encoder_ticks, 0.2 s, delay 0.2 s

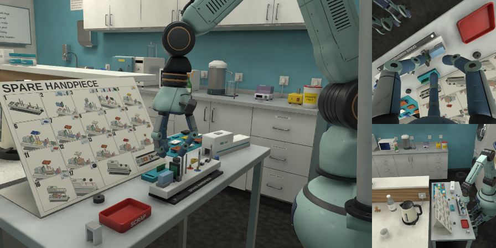R joints -38 12 117 -3 43 10, 317 263 116, 0 6 -100, 87 49 3, 37, tips 0 -27 147, 23 13 146, -23 13 147. Torso joints 278. Base. Camera -75 800 327, 53 -82 -22, -83 -55 4
1620,2183,3379,2014,2537,2159,37,0,-27,147,23,13,146,-23,13,147,278,0,0,2048

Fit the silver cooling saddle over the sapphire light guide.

1531,2283,3278,2024,2519,2252,38,0,-27,147,24,13,146,-24,13,147,278,0,0,2048
